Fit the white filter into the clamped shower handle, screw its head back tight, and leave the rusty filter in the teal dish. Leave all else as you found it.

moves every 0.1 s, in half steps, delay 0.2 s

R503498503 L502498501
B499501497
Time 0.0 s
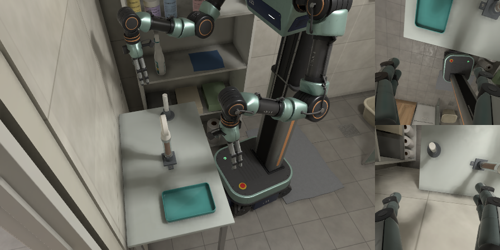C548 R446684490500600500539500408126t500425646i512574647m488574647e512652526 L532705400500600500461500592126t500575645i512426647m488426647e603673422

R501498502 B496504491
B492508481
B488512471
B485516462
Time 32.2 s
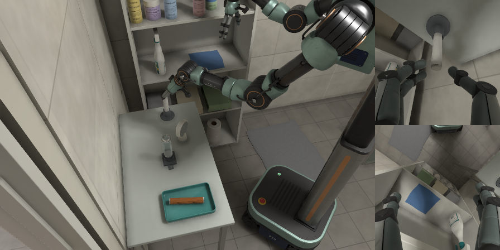C548 R551684570500600500440500420126t500425646i512574647m488574647e615652530 L471727500454582534440500420036t500527645i512473646m488474646e563669434

L495512505t500499500i500500501m500501500
Lt500493498i500504499m500505499
Lt500497499i500502499m500502499
Lt500497500i500504500m500504500
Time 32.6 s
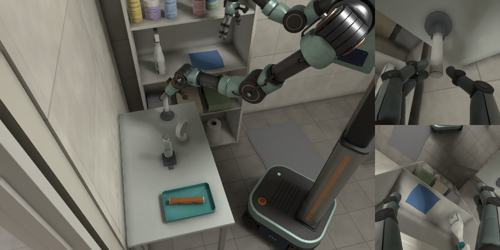C548 R551684570500600500440500420126t500425646i512574647m488574647e615652530 L468732502454582534440500420030t500523645i512476647m488477647e559665438

Lt500493502i500510501m500510501
Lt500497501i500504501m500504501
Lt500496499i500503499m500503499
Lt500492496i500505497m500505497
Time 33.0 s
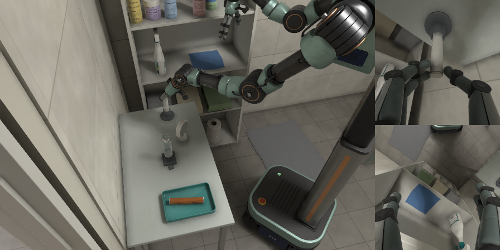C548 R551684570500600500440500420126t500425646i512574647m488574647e615652530 L468732502454582534440500420019t500518646i512482647m488482647e559665438

Lt500486494i500509496m500510496
Lm500510496
Lt500487495i500510497m500511497
Lt500487495m500511496
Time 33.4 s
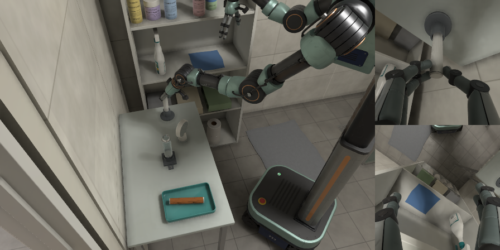C548 R551684570500600500440500420126t500425646i512574647m488574647e615652530 L468732502454582534440500420016t500516645i512483646m488483646e559665438

hold
Lm500511496
L504492499
L504474499
L502452499
L501436498
L503428489500496500500
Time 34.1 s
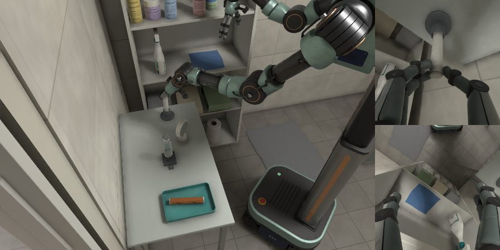C548 R551684570500600500440500420126t500425646i512574647m488574647e615652530 L468729502454582534440500420016t500516645i512483646m488483646e560665437

L504428462501482498500
L504428432501466498500
L508432409501452496500
L511438397501446496500
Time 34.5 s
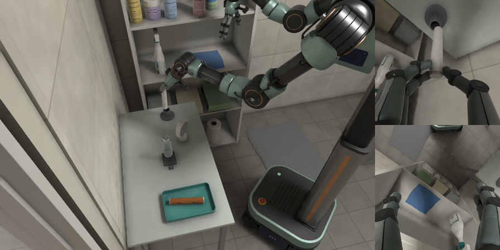C548 R551684570500600500440500420126t500425646i512574647m488574647e615652530 L468714497452582531447501415016t500516645i512483646m488483646e562668434

L511442389501444496500
L511444389501442498500
L511444387501440498500
L509448390499442498500
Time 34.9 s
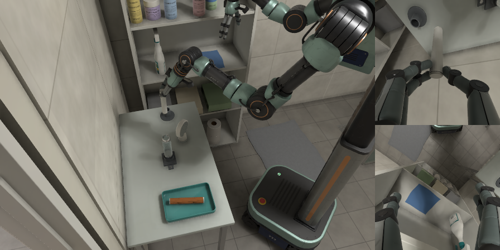C548 R551684570500600500440500420126t500425646i512574647m488574647e615652530 L470702475446583512482503402016t500516645i512483646m488483646e565671424

L511448387499440498500
L512454391499442498500
L510472402498446499500
L510490416495454497500
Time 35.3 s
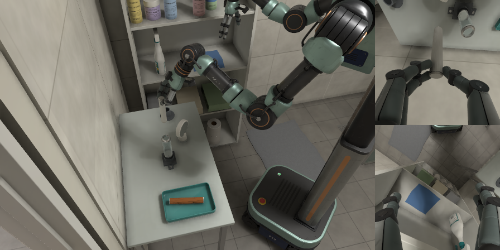C548 R551684570500600500440500420126t500425646i512574647m488574647e615652530 L472691452446584490524504403016t500516645i512483646m488483646e562671412

L508502438495464497500
L505506459498476499500
L505504480500486500500
hold
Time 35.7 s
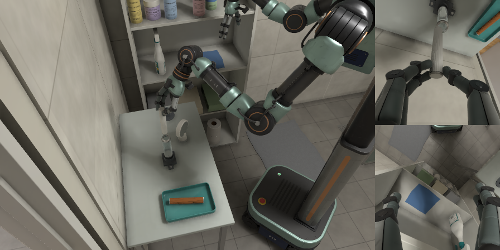C548 R551684569500600500440500420126t500425646i512574647m488574647e615652530 L474690436453584474551502414016t500516645i512483646m488483646e559668404

hold
hold
hold
L501510498499500498500
L501522498
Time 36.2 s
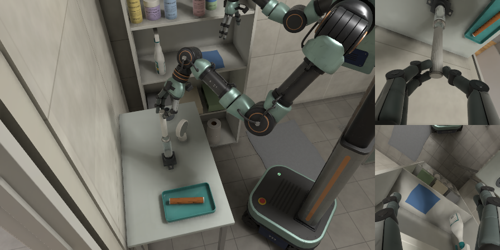C548 R551684570500600500440500420126t500425646i512574647m488574647e615652530 L474690434454584472555502416016t500516645i512483646m488483646e559668403

L503530497501500498500
L504534499
L504550499
L504566499
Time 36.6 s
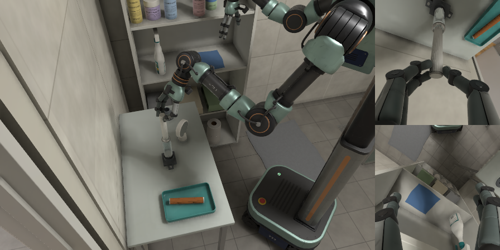C548 R551684570500600500440500420126t500425646i512574647m488574647e615652530 L474694434455585472555501416016t500516645i512483646m488483646e559669403

L504578501
L502578501
L502570501500502500500
L504552499
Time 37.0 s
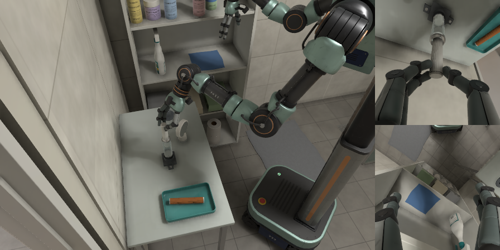C548 R551684570500600500440500420126t500425646i512574647m488574647e615652530 L474710433456585472555501417016t500516645i512483646m488483646e563671404

L504536499
L504526499
L504514501
hold
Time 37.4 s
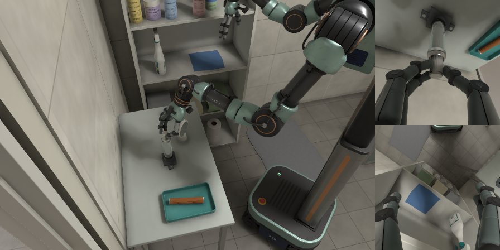C548 R551684570500600500440500420126t500425646i512574647m488574647e615652530 L474721433456585472554501416016t500516645i512483646m488483646e566672405

hold
Lt500493498i500505499m500506498
L502498501t500499500i500501500m500501500
L504496501t500501500i500498500m500498500
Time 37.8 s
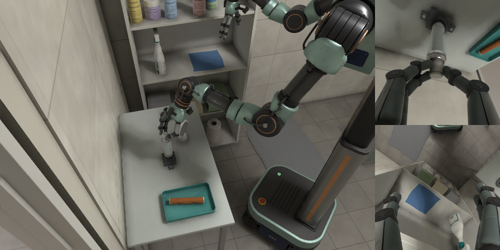C548 R551684569500600500440500420126t500425646i512574647m488574647e615652530 L474722433455585472554501416016t500516645i512484646m488483646e567673406

L505492503t500502499i500497500m500497500
L512478505t500503499i500495500m500496500
L517462510500498500500t500499500i500501500m500501500
L524462518503494497500t500508500i500492500m500493500
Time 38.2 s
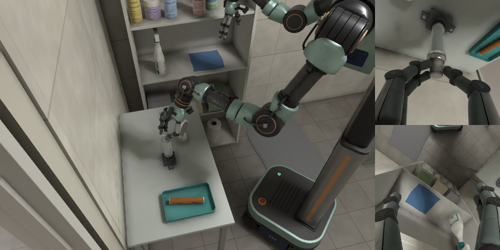C548 R551684570500600500440500420126t500425646i512574647m488574647e615652530 L474721434456585472554501416020t500518645i512482646m488481646e567673406

L527472530511490493500t500516500i500484500m500485500
L528498548523480485500t500518500i500483500m500483500
L528522563534468480500
L528536573539462475500
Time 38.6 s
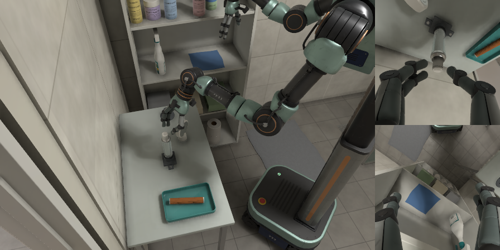C548 R551684570500600500440500420126t500425646i512574647m488574647e615652530 L479715439460588475559504419040t500529645i512472646m488472647e567673407

L529540575540462472500
L529534567535468476500
L525526553528472482500
L519518538521480486500
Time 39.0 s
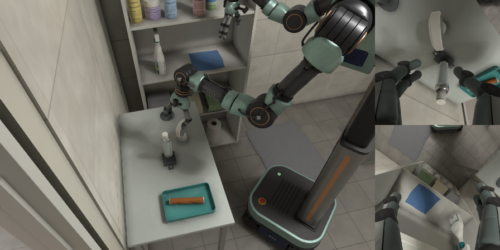C548 R551684570500600500440500420126t500425646i512574647m488574647e615652530 L484723452479597490577510437057t500537645i512464646m488464646e563671414

L513512525516486489500
L506504513
L503500503
L502498501
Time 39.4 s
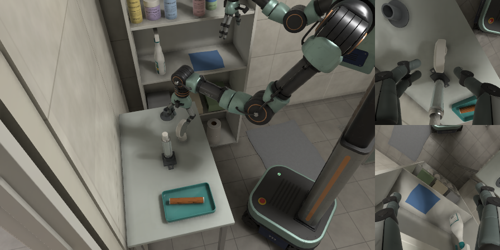C548 R551684570500600500440500420126t500425646i512574647m488574647e615652530 L488728462491600504587510452057t500537645i512464646m488463646e561670417

hold
L502500499t500496500i500504500m500504500
L502516499499500496500t500495500m500505500
L502534499495498491500i500505500
L502544501494498487500t500496500i500504500m500505500
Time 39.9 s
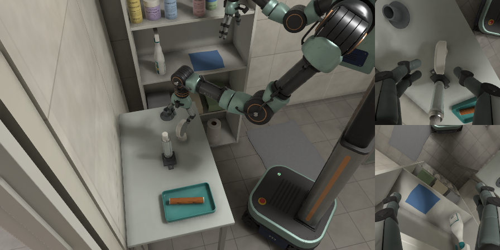C548 R551684570500600500440500420126t500425646i512574647m488574647e615652530 L488728462491600504587510452054t500536645i512465646m488465646e561670417

L501546502494500487500t500496500i500504500m500505500
L500544500t500496500i500504500m500505500
L504542499t500492500i500508500m500508500
L506534498t500489500i500511500m500512500
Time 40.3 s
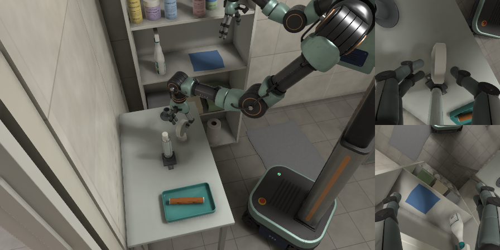C548 R551684570500600500440500420126t500425646i512574647m488574647e615652530 L488738462500600500588500452044t500531645i512470646m488470647e557667422

L504524499t500489500i500511500m500511500
L502512499t500498500i500501500m500502500
Lt500490497i500508498m500508498
Lt500482492i500513495m500514494
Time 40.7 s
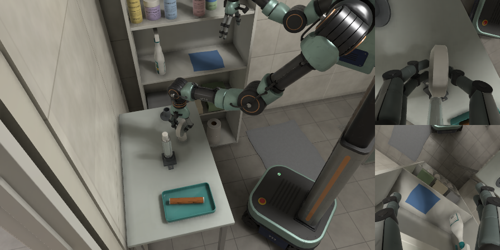C548 R551684570500600500440500420126t500425646i512574647m488574647e615652530 L488745462500600500588500452025t500521645i512479646m488480647e556666425

Lt500476489i500519493m500519492
hold
Lt500478490m500519493
hold
hold
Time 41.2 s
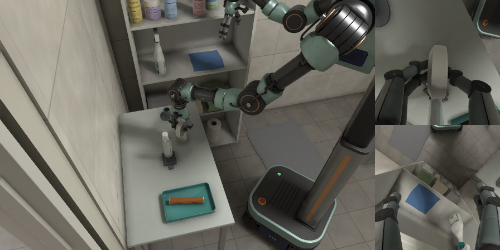C548 R551684570500600500440500420126t500425646i512574647m488574647e615652530 L488745462500600500588500452018t500517644i512482645m488482646e556666425

hold
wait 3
L501470498500498500500
L498440494499494498500
L490408480501482498500
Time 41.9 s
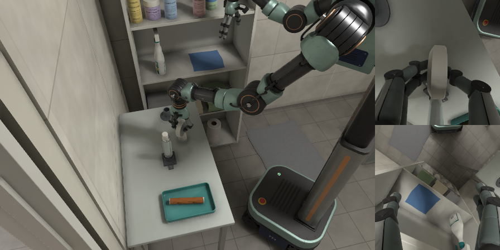C548 R551684570500600500440500420126t500425646i512574647m488574647e615652530 L488745462500600500588500452018t500517644i512482645m488483646e556666425

L486390462503470497500
L482378449503460497500
L481376445503456497500
L480378443503456497500
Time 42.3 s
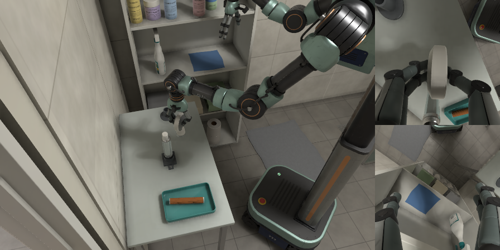C548 R551684570500600500440500420126t500425646i512574647m488574647e615652530 L486729459501600502593500463018t500517644i512482645m488483646e555666418

L478380442503456497500
L473402439500458500500
L467426439496462501500
L468464443493468504500
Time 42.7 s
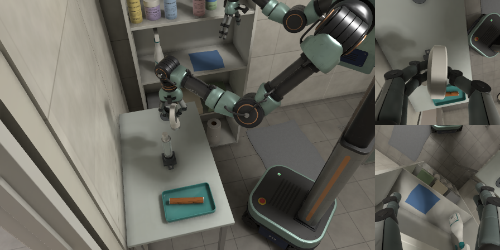C548 R551684569500600500440500420126t500425646i512574647m488574647e615652530 L481704447501600504600499494018t500517644i512482645m488483646e548661405

L470496452493476504500
L484520471495486504500
L495526489
L504528499
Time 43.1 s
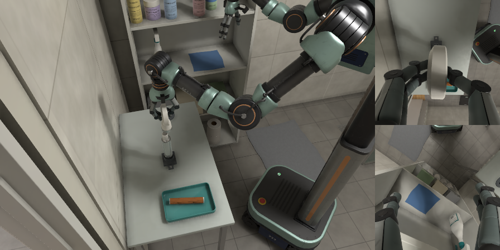C548 R551684569500600500440500420126t500425646i512574647m488574647e615652530 L474696435499600501599501517018t500517644i512482645m488483646e544655398

L504524501
L504514501
hold
hold
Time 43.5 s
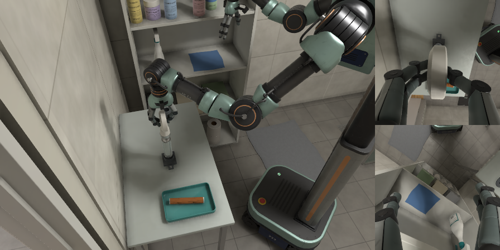C548 R551684570500600500440500420126t500425646i512574647m488574647e615652530 L473702434498600500598502519018t500517644i512482645m488483646e545656398

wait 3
L504496501
hold
hold
L504506501
L504514501499502502500
L504518501
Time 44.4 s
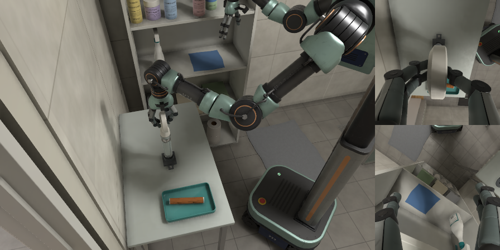C548 R551684570500600500440500420126t500425646i512574647m488574647e615652530 L473703434498600500598502519018t500517644i512482645m488483646e545657398

L504512501499504502500
L504506499500520500500
L502500499500544500500
L502500499500566500500
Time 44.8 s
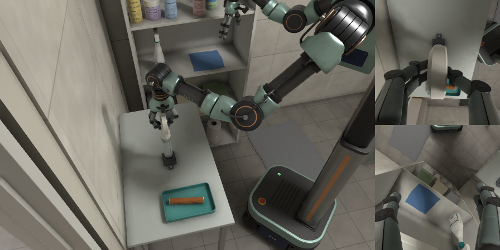C548 R551684570500600500440500420126t500425646i512574647m488574647e615652530 L473707434497600499598503517018t500517644i512482645m488483646e546658399

L502500499500582500500
L502500499500596500500
L502500499500604500500
L502500499500608500500
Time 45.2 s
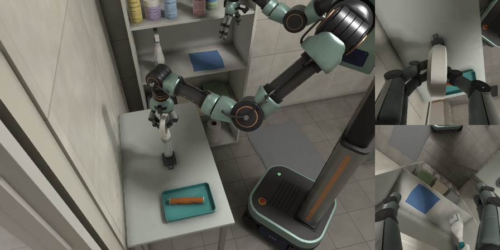C548 R551684570500600500440500420126t500425646i512574647m488574647e615652530 L473707434497600500597503476018t500517644i512482645m488483646e546658398

L502500499500608500500
L502500499500598500500
L502498501500582500500
L502494501500546500500
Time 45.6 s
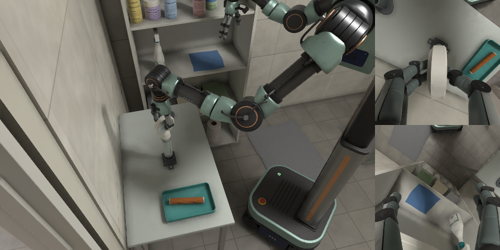C548 R551684570500600500440500420126t500425646i512574647m488574647e615652530 L473707434498600502554503416018t500517644i512482645m488483646e546657398

L504488501500518500500
L504488499500504500500
hold
hold
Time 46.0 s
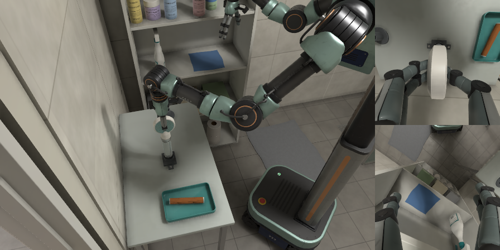C548 R551684570500600500440500420126t500425646i512574647m488574647e615652530 L473706434499600503519503402018t500517644i512482646m488483646e545657398

L503492503498498501500t500484493i500514495m500515494
L504492505494496500500t500494498i500505498m500505498
Lt500501500i500499500m500499500
L501490504498498501500t500502500i500497500m500498500
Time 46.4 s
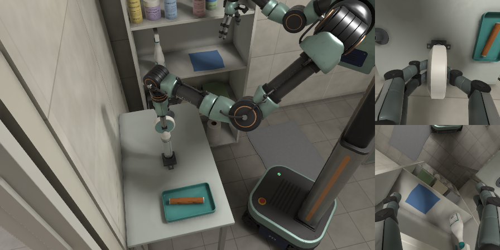C548 R551684570500600500440500420126t500425646i512574647m488574647e615652530 L473706434500600502519502402018t500517644i512482646m488482646e545657398

L488490508501492502500t500502499i500496500m500496500
L471494514501482504500t500502499i500495500m500495500
L455496525504474505500t500511500i500487501m500487500
L445496540504468507500t500521499i500480501m500480500
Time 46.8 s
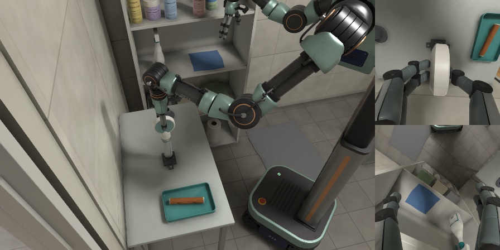C548 R551684569500600500440500420126t500425646i512574647m488574647e615652530 L471705434499600500522500403025t500522645i512480646m488481646e544656401

L446496554507466509500t500531498i500474501m500474500
L464494564509466510500t500533497i500477500m500476500
L492492560510466508500t500526496
L518492549512464505500t500515497
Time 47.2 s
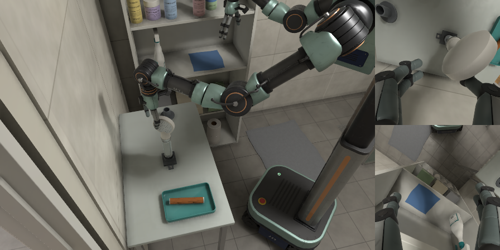C548 R551684569500600500440500420126t500425646i512574647m488574647e615652530 L462705440496600502540503408056t500539645i512466647m488467647e538652412

L543496530510464499500i500497500
L560498506505464495500t500503500
L562502475500464492500t500500501i500499500
L548502449498464494500t500497501
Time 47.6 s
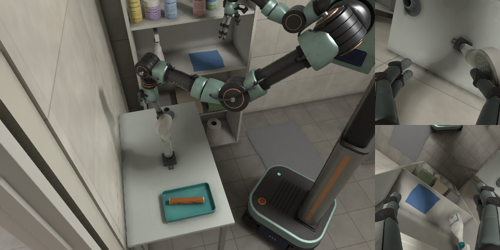C548 R550684570500600500440500420126t500425646i512574647m488574647e615652530 L460704452491599509562513423103t500567642i512447647m488447647e540653415

L526504429495464495500t500494502
L503504420495464497500t500493502
L474502428496466501500t500493502
L454500440495466504500t500494501
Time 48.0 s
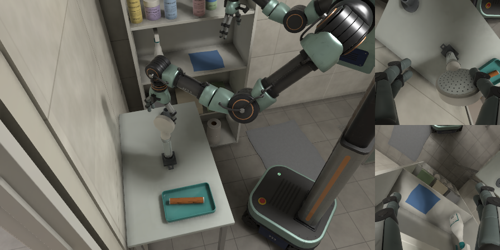C548 R551684570500600500440500420126t500425646i512574647m488574647e615652530 L470704444493600505580509441101t500564644i512446647m488447647e545658406

L440494463498466507500t500494501
L436492486502466508500t500494500
L444494513504466507500
L460494534506466507500t500495500
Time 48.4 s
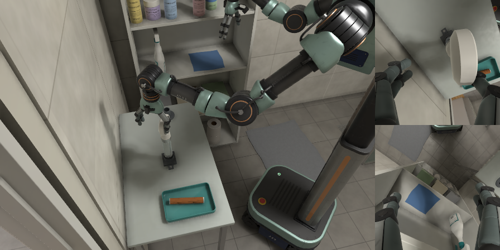C548 R551684569500600500440500420126t500425646i512574647m488574647e615652530 L461705431491600500592509463095t500559645i512446647m488447647e541653402

L488496547509466504500t500496500
L513496548510466499500
L542500538507466496500
L561502519505466495500t500501500
